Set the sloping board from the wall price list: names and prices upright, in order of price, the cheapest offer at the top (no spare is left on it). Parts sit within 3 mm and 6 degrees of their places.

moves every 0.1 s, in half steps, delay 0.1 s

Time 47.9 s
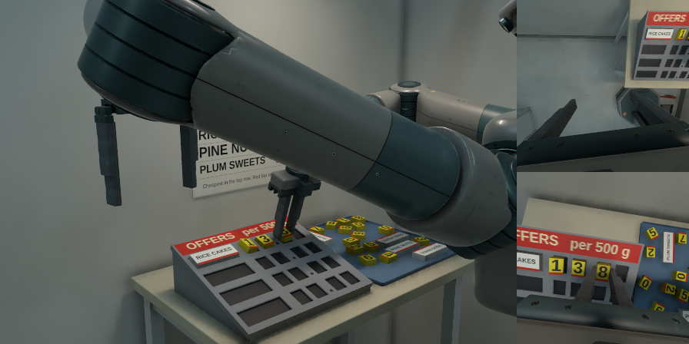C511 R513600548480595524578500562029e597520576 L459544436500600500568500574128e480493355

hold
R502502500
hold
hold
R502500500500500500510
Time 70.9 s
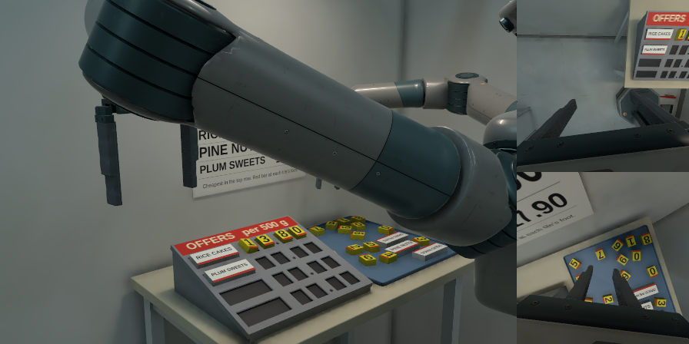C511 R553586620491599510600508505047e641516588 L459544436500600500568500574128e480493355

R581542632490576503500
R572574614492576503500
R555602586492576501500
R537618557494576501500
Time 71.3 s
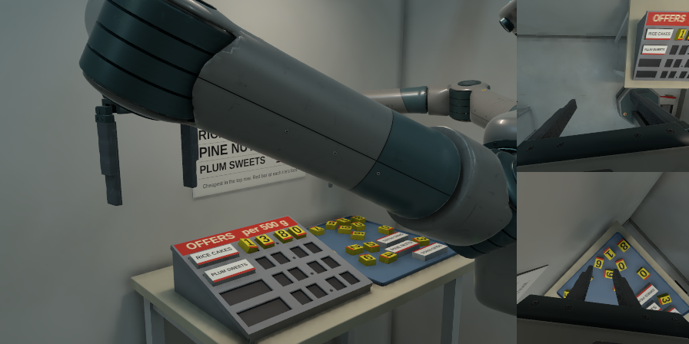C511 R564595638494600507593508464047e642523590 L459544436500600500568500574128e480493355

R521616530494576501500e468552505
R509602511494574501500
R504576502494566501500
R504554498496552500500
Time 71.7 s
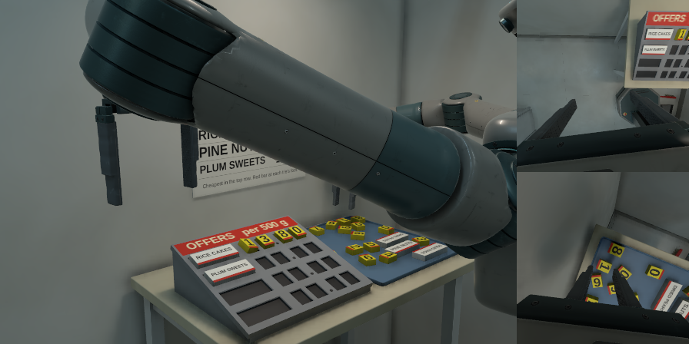C511 R567610642496600505575506434047e639528590 L459544436500600500568500574128e480493355

R502530498498534500500
hold
R502504498
hold
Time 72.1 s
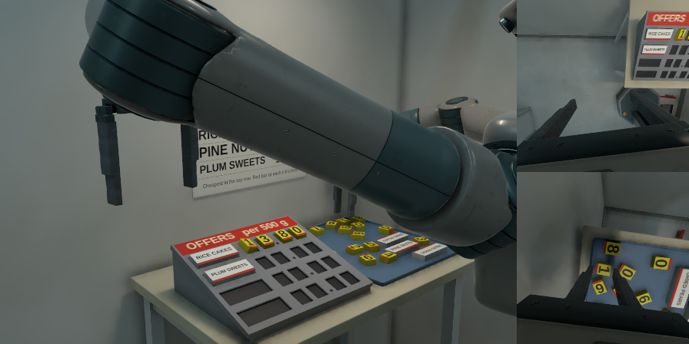C511 R567616642497600504561505421047e637531590 L459544436500600500568500574128e480493355

hold
R502500498
R502512500
R500524500500502500500
R500532502
R500530500
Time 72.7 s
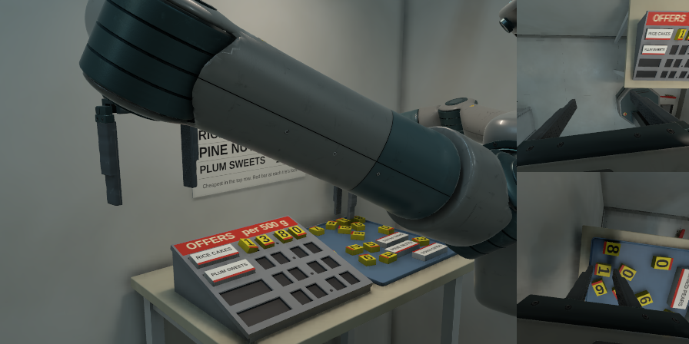C511 R567618642497600504560505420047e637533590 L459544436500600500568500574128e480493355

R502520500
hold
hold
hold
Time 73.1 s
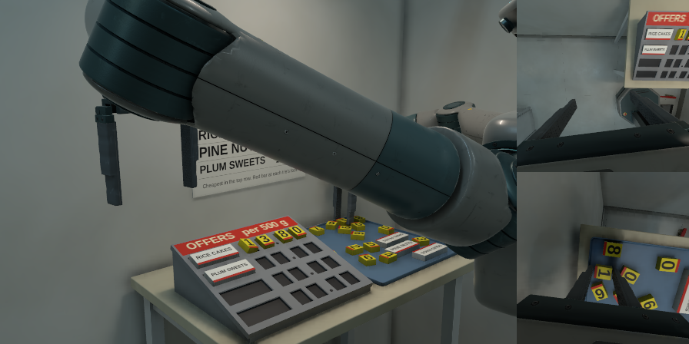C511 R567621642497600504560505420047e636535590 L459544436500600500568500574128e480493355

R502498498500500500487
hold
hold
hold
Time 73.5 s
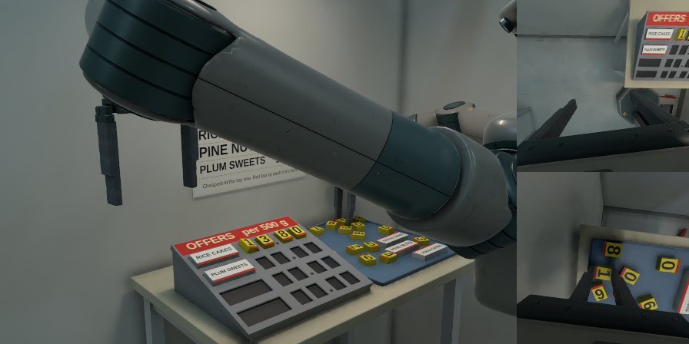C511 R567622642497600504560505420039e636535590 L459544436500600500568500574128e480493355

R500496498
R500482500500500500494
R500462498500496500500
R500436496502484500500
R497414488504466500500
R487394465506444499500
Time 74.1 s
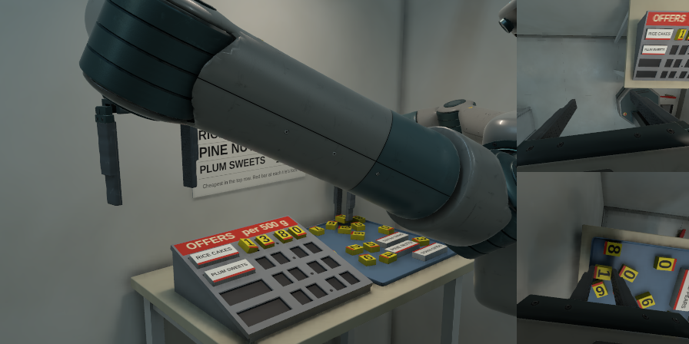C511 R567617642497600504562505421039e637533590 L459544436500600500568500574128e480493355

R473386436506424499500
R456398401508412499500
R443418376508406497500e505452494
R436444357510406497500e495456492
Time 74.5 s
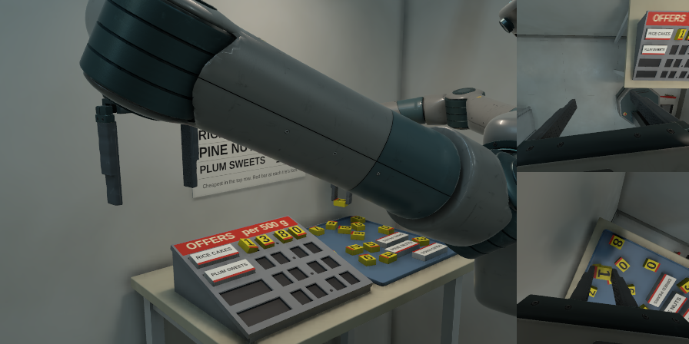C511 R563601635495600507585508448039e641524590 L459544436500600500568500574128e480493355

R431462345510404495500
R430476339510404495500
R428482337510404495500
R428484337510404495500
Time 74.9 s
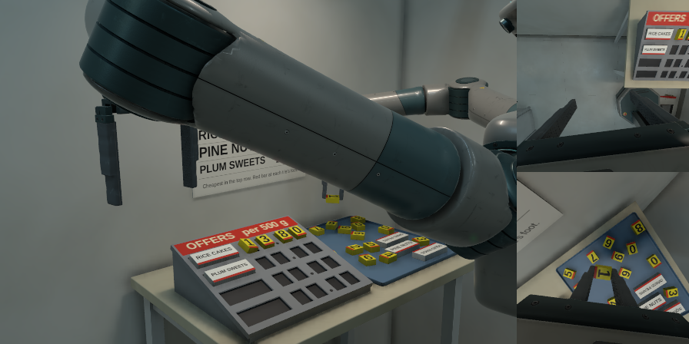C511 R552594612493599510600507497039e640518589 L459544436500600500568500574128e480493355

R428484337509404493500
R428484339511404493500e420476481
R428484339511404493500e412474475
R428484339513406493500e403474470
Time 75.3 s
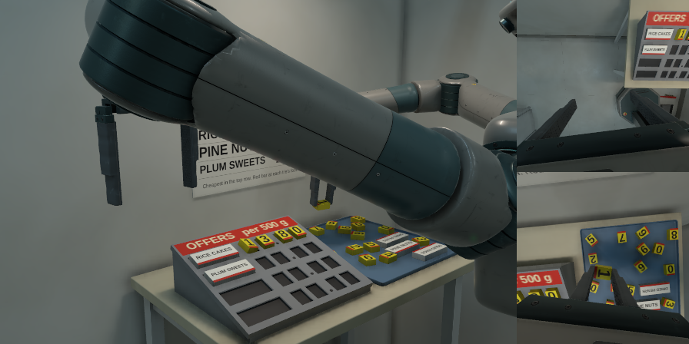C511 R539591585491599512585501553039e628513586 L459544436500600500568500574128e480493355

R428484339513406493500e397476465
R428484339515406491500e390476457
R430484339515406491500e383476448
R430486339515406489500e381478440
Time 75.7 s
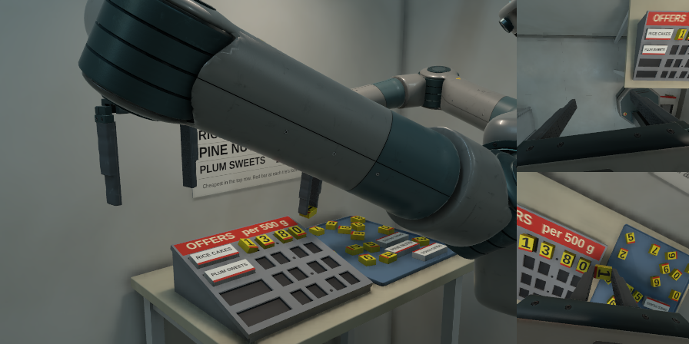C511 R529589563489598515553494584039e616510582 L459544436500600500568500574128e480493355

R428486339515406489500
R428490339515406489500
R427500346517406489500
R428522362517406489500
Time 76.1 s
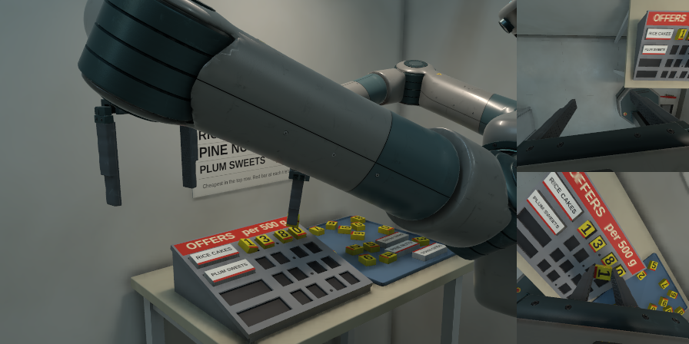C511 R515587535487598517498482598039e592506569 L459544436500600500568500574128e480493355

R430546387517408489500
R444566428515418489500e421538446
R461574465513434491500
R477564492510456495500
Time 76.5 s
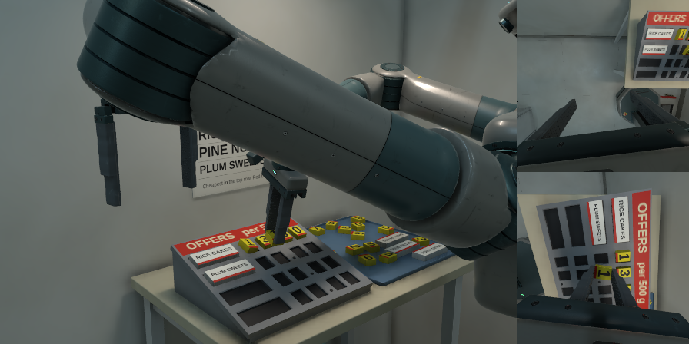C511 R504594519485597519452476584039e577511559 L459544436500600500568500574128e480492355

R488550503
R494530504
hold
hold
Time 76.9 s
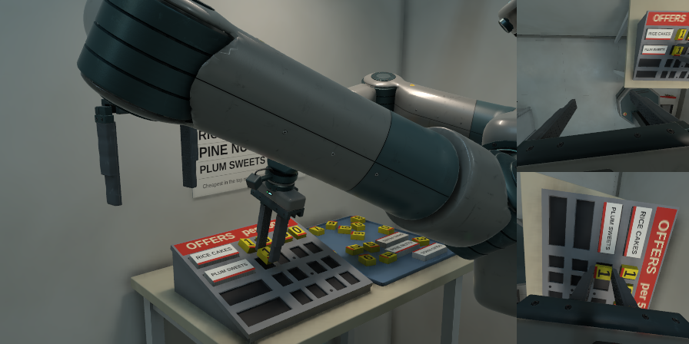C511 R502602519484597520440474576039e576515558 L459544436500600500568500573128e480492355

hold
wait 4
R504498502
hold
hold
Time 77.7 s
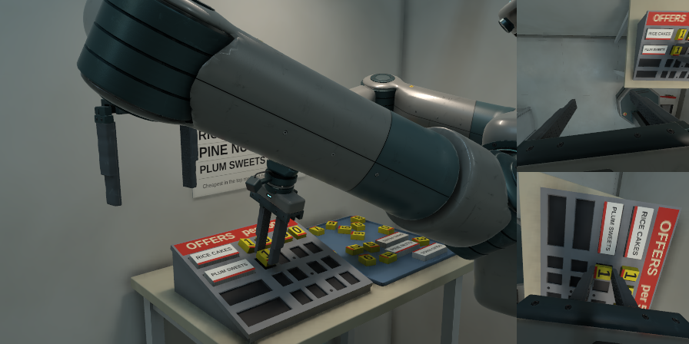C511 R502603519484597520440474576039e576515558 L459544436500600500568500574128e480492355

hold
hold
R508482497
R512468495496498504500
R511462493484492521500
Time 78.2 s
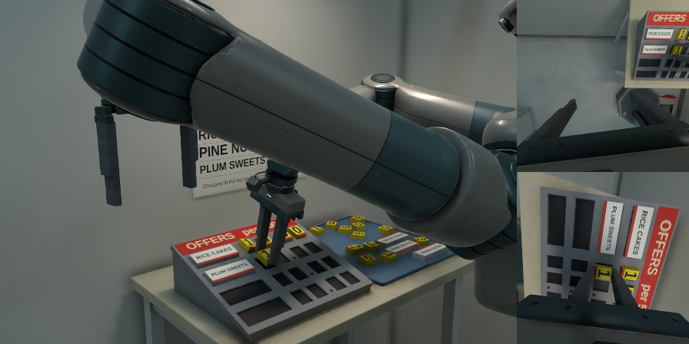C511 R502602519484597520440474576039e576514559 L459544436500600500568500574128e480492355

R509468493467486541500
R502488498455480556500
R494508499451478560500
R490522501462484547500
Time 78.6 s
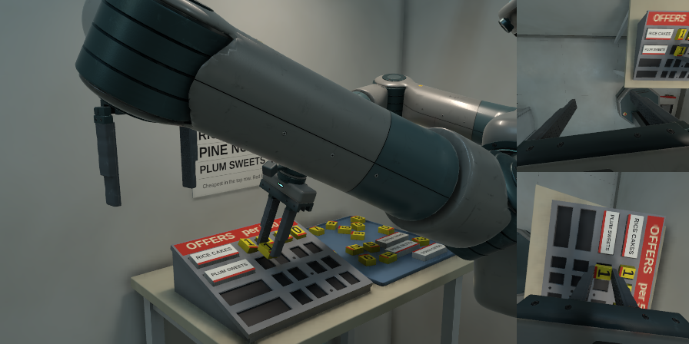C511 R503598518463593503440474576039e593521573 L459544436500600500568500574128e480492355

R490526503
R494520501e526534518
hold
hold
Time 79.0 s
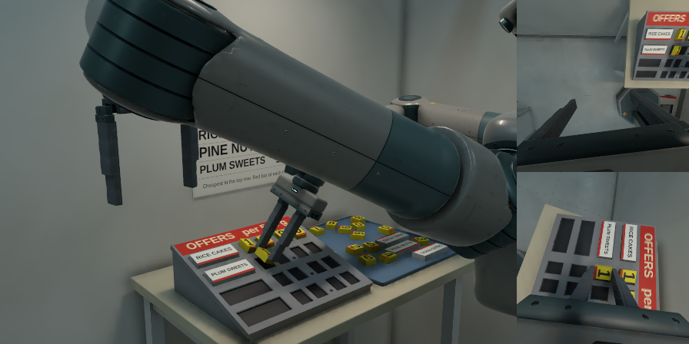C511 R501602518449585489440474576039e600529579 L459544436500600500568500574128e480493355

R504500502
hold
hold
hold
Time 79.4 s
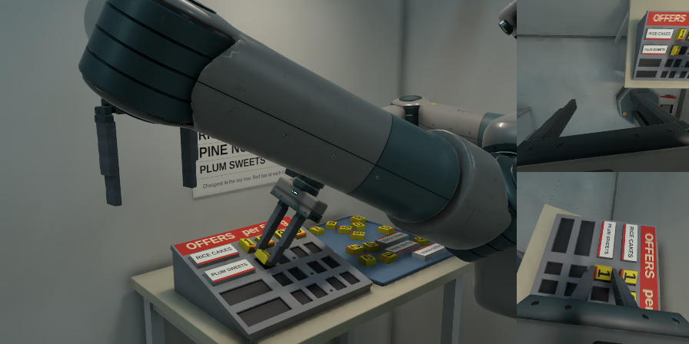C511 R501602518449585489440474576039e600529579 L459544436500600500568500573128e480493355

R502500502
R502502504502498502500
R502506504
R500510504
R500512504
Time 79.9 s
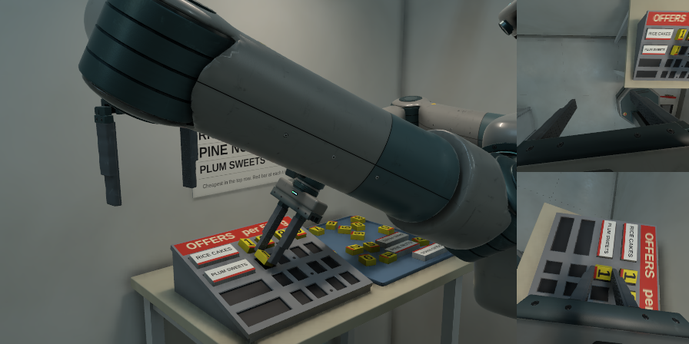C511 R501603519448585489440473575039e600530579 L459544436500600500568500574128e480493355

R500514504
R500512504
hold
hold
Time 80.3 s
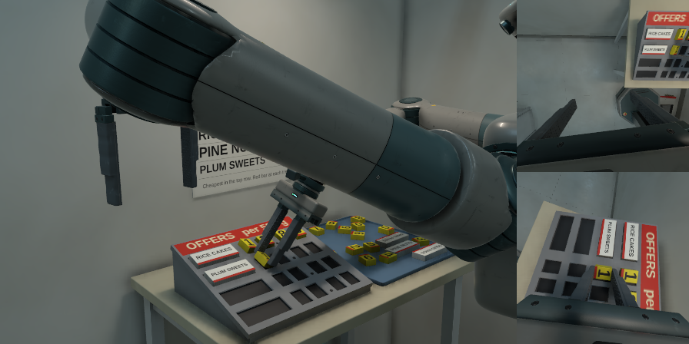C511 R501604519448585489440473575039e601531579 L459544436500600500568500573128e480493355

R502500500
hold
hold
hold
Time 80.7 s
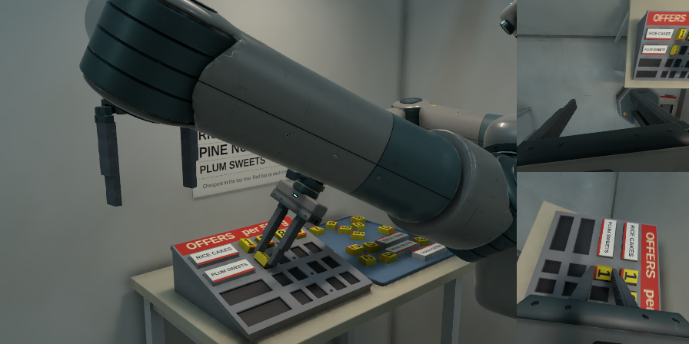C511 R501604519448585489440473575039e601531579 L459544436500600500568500574128e480493355

hold
hold
R504494498 Le496490502
R506488498
R506486496
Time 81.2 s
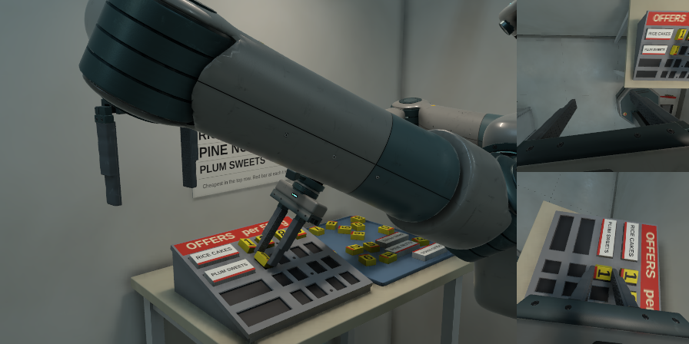C511 R501604519448585489440473575039e600530579 L459544436500600500568500574128e480492355

R506490498
hold
hold
hold
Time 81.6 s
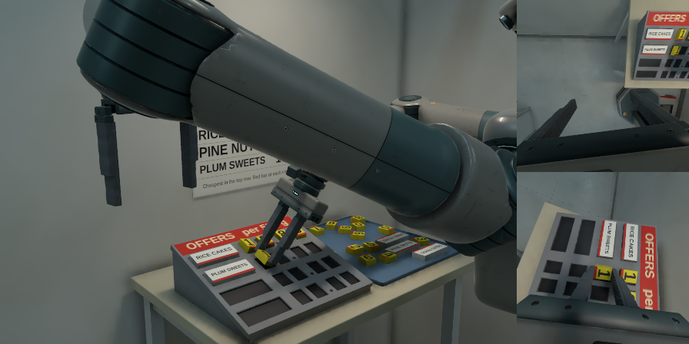C511 R501602518448585489440473575039e600529579 L459544436500600500568500574128e480492355

hold
R502500500
R500502500502502502500
R500506502
R500510502
R500512504
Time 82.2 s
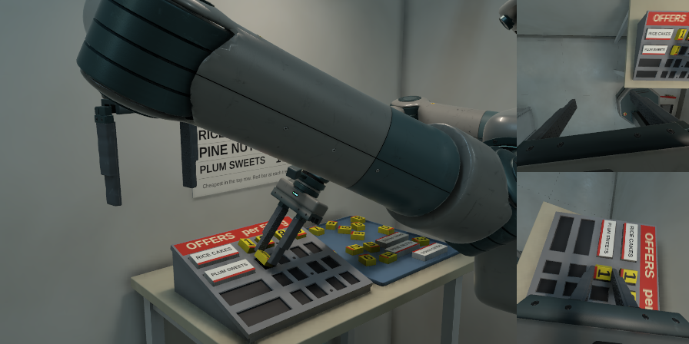C511 R501603519448585490441472575039e600530579 L459544436500600500568500574128e480492355

R500512504
R500510504
hold
hold
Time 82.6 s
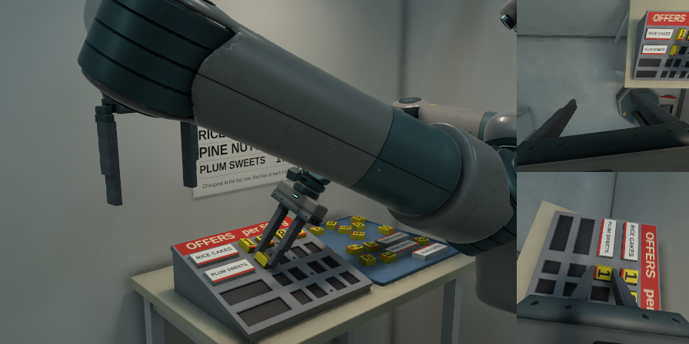C511 R501604519447585490441472575039e600531579 L459544436500600500568500574128e480492355

R502500500500500500500
hold
hold
hold
hold
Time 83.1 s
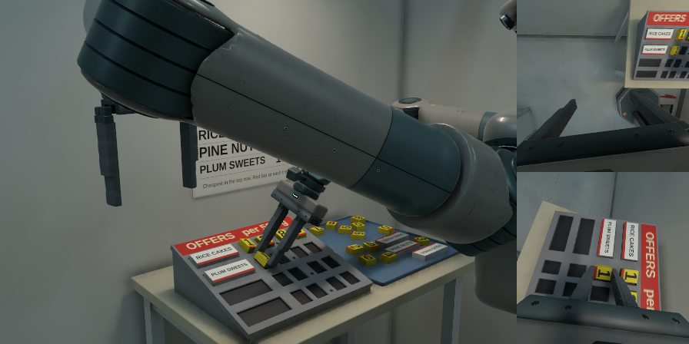C511 R501604519448585490441472575039e600531579 L459544436500600500568500574128e480492355

hold
R504492498
R504486498
R504484498
R504488498
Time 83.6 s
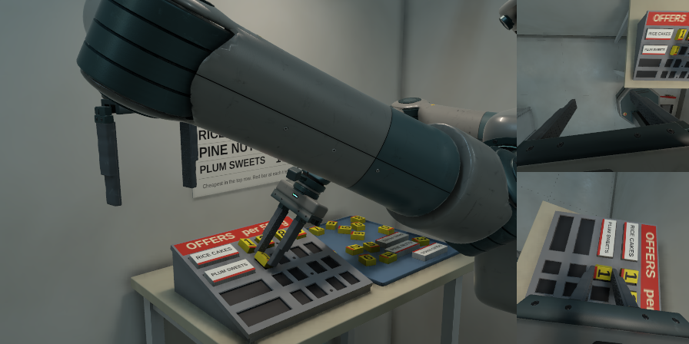C511 R501603518448585490441472575039e600530579 L459544436500600500568500574128e480492355

hold
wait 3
R502500502
R502502502502500500500
R500508502
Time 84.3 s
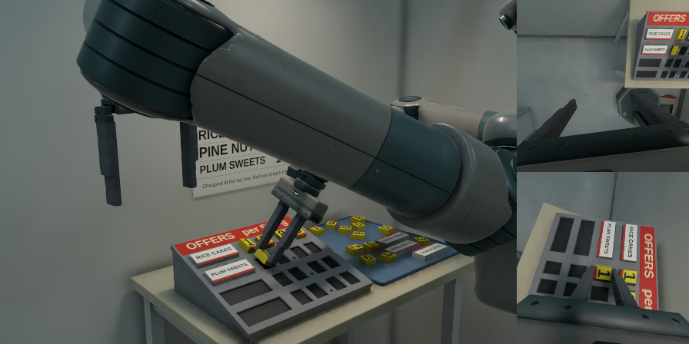C511 R501603518448585490441472575039e600530579 L459544436500600500568500574128e480492355

R500510502
R500512504
R500512504
R500510504
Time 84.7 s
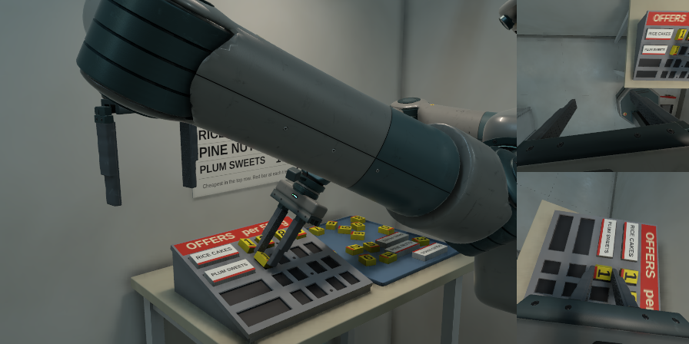C511 R501604519448585491440472575039e600530579 L459544436500600500568500574128e480492355

hold
hold
R502500500500500500500
hold
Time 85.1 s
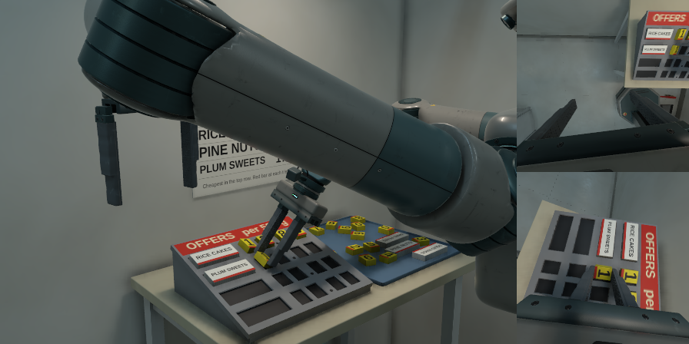C511 R501604519448585490440472575039e600531579 L459544436500600500568500574128e480492355

hold
hold
hold
hold
R504492500
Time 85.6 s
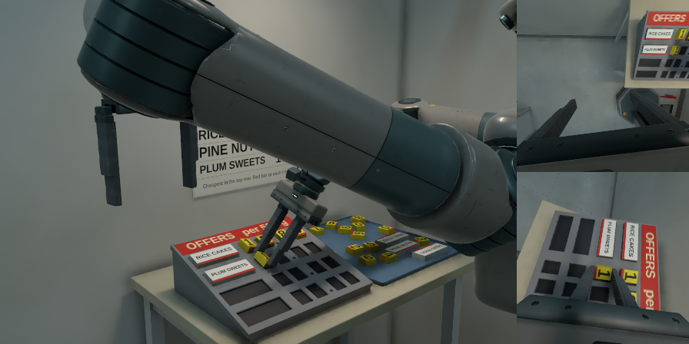C511 R501604519448585490440472575039e600531579 L459544436500600500568500574128e480492355

R506486498
R506484498
R506488498
hold
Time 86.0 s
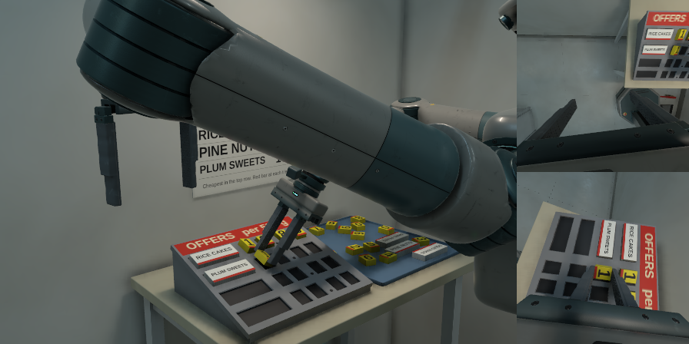C511 R501602518448585490440472575039e600530579 L459544436500600500568500574128e480492355

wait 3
R502500502
R502504502500498502500
R502508502
R500510504
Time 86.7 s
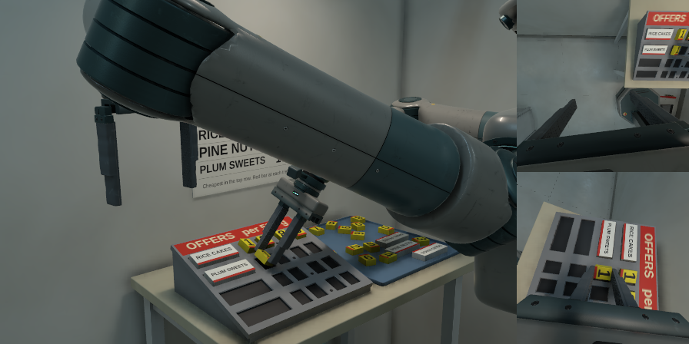C511 R501603519448585490440472575039e600530579 L459544436500600500568500574128e480492355

R500512504
R500512504
R500510502
hold
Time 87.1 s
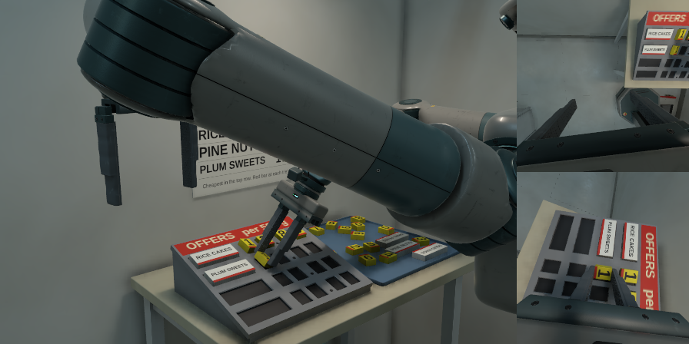C511 R501604519447584490440471575039e601532580 L459544436500600500568500574128e480492355

hold
R502500500
hold
hold
hold
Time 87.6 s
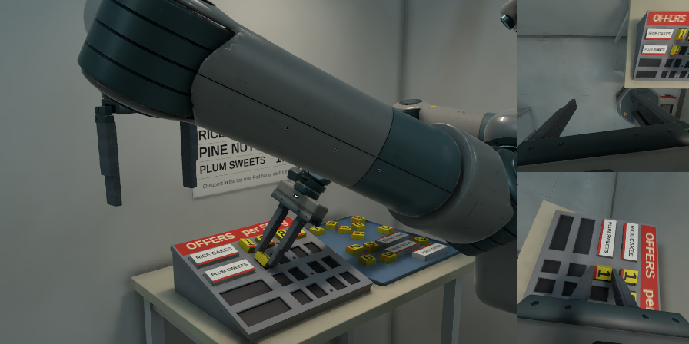C511 R501604519447584490440472575039e601532580 L459544436500600500568500574128e480492355

hold
hold
R504492498
R506486496
R505486494
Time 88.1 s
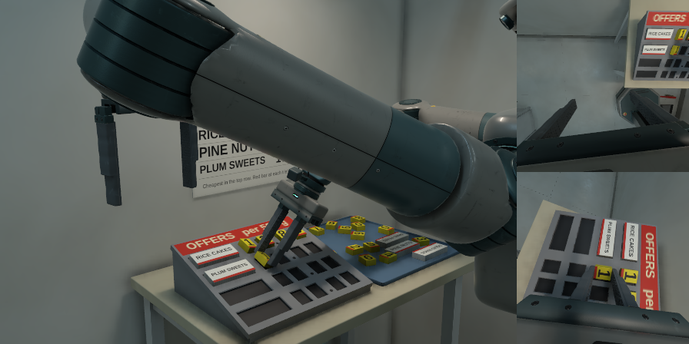C511 R501604519447584490440471575039e601531579 L459544436500600500568500574128e480492355

hold
R504494498
hold
hold
R504492500507504493500
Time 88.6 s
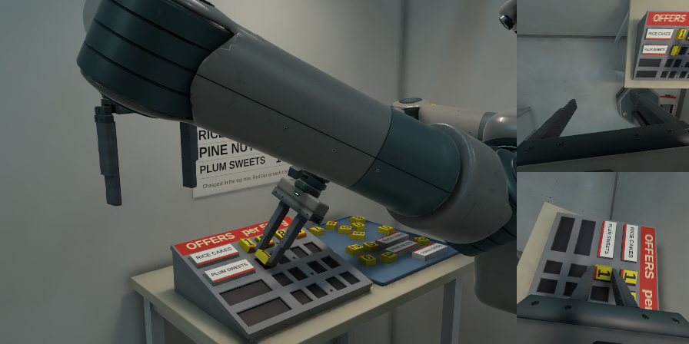C511 R501602518447584490440471575039e601531579 L459544436500600500568500574128e480492355

R506486499515508485500
R506486498524512474500
R506490498529514467500
R504494500531516465500
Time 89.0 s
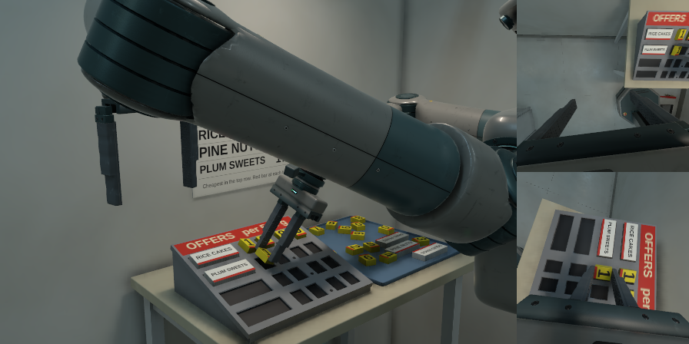C511 R502601518452588496440471575039e596526576 L459544436500600500568500574128e480492355

R504498504531516465500
R504502504529516467500
R504504504526514472500
R504506504520510478500
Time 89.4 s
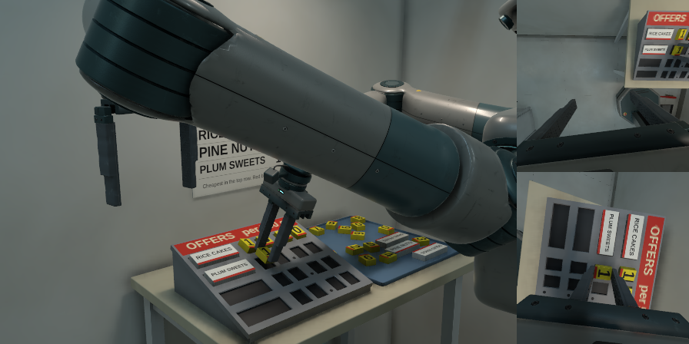C511 R502601518470594514441470575039e582518566 L459544436500600500568500574128e480492355

R502504502515506487500
Re478492476
hold
hold
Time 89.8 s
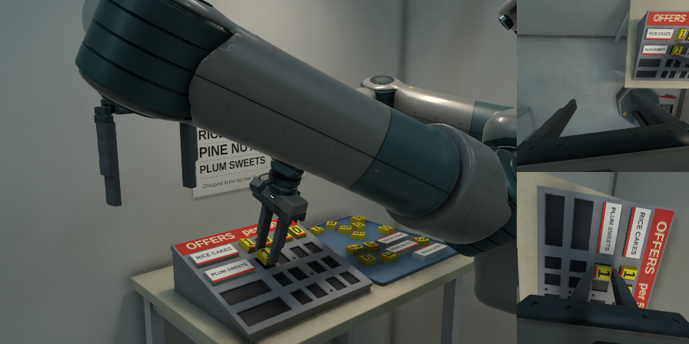C511 R502602519480595525441468575039e575515558 L459544436500600500568500573128e480492355

hold
hold
R502500502
R500504502
R500506504498500500500
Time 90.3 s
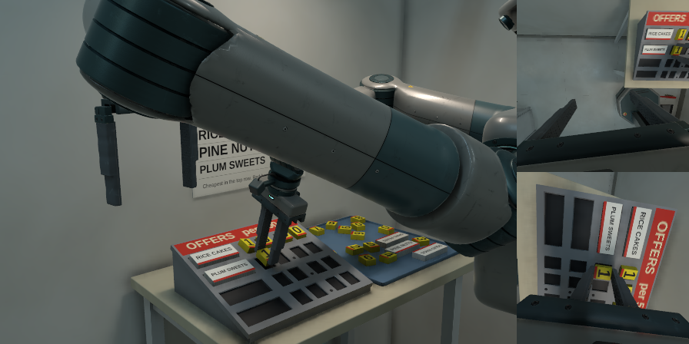C511 R502603519480595525441468574039e575515558 L459544436500600500568500574128e480492355

R500510504
R500512504
R500514504
R500512504
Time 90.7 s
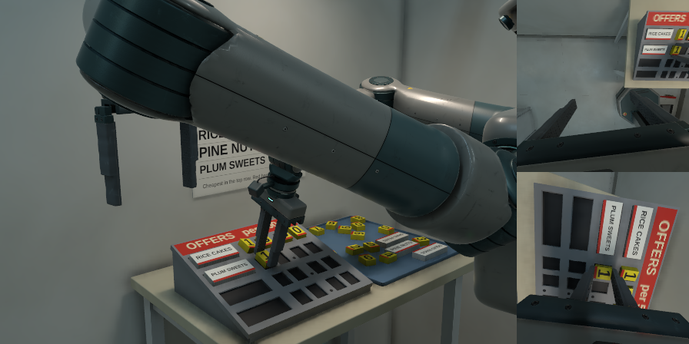C511 R501605519480595524441469575039e575517559 L459544436500600500568500574128e480492355

hold
R502504502
hold
hold
R502500500500500500510
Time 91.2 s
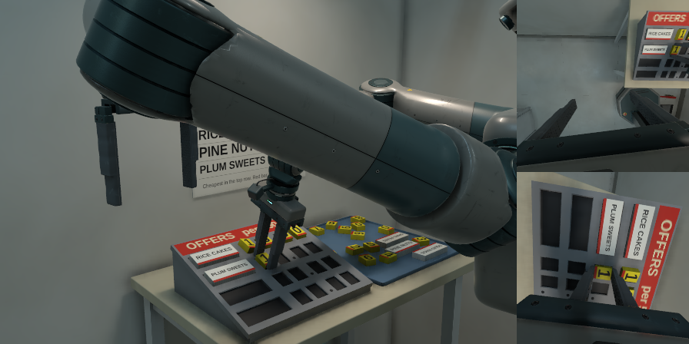C511 R501606520481595524441469575039e575518559 L459544436500600500568500574128e480492355

hold
R502500500
hold
R504490498
R508474495
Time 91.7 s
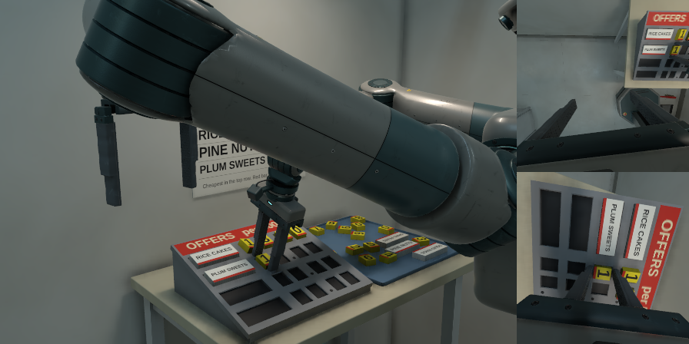C511 R501606520481595524441469575049e575518559 L459544436500600500568500574128e480492355

R502456502498500504500
R494444519495498508500
R479446538487494517500
R466458553480490526500
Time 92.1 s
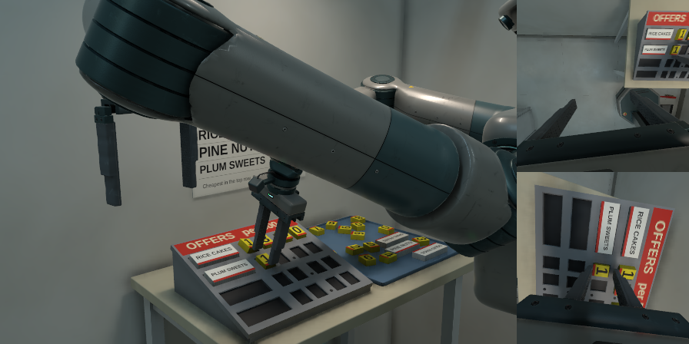C511 R500600520478595523442469575049e578515561 L459544436500600500568500574128e480492355

R461472557476488530500
R466482549478488528500
R475490534484492521500
R487492517491494515500
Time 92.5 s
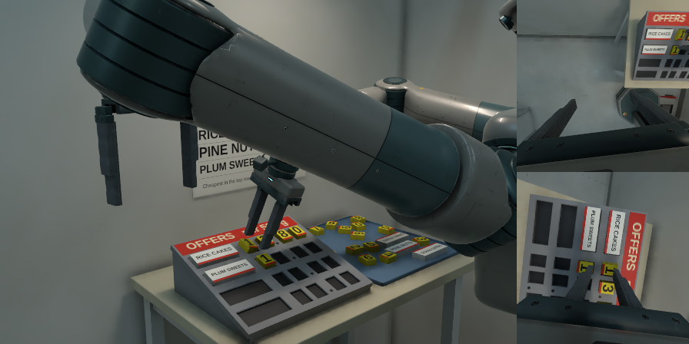C511 R495596528466593511442469575049e587518569 L459544436500600500568500573128e480492355

hold
R500498502
hold
hold
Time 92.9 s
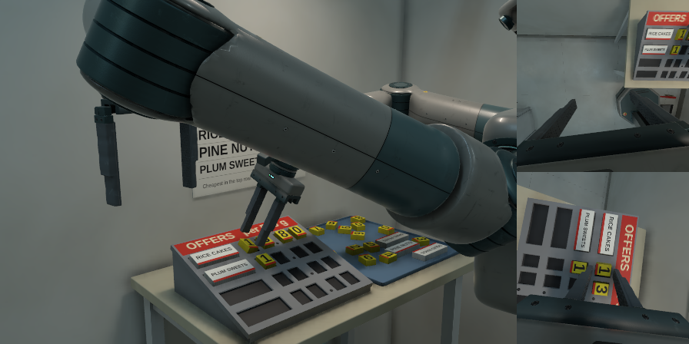C511 R493595530460591507442468575049e591520572 L459544436500600500568500574128e480492355

hold
R498508500
R494520501
R490526501e485516493
R490526503e485516493
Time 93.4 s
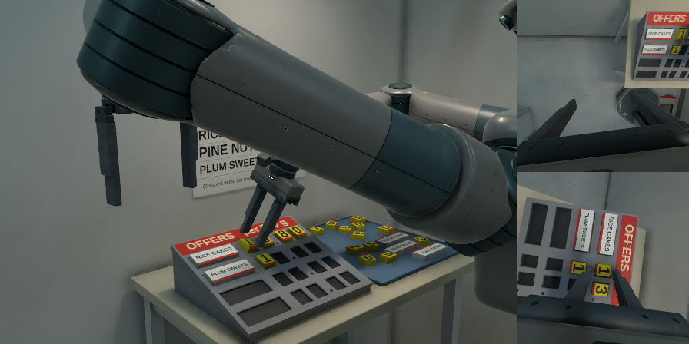C511 R493597530460591507442468575049e590522572 L459544436500600500568500574128e480492355

R494518502e490510495
hold
hold
hold
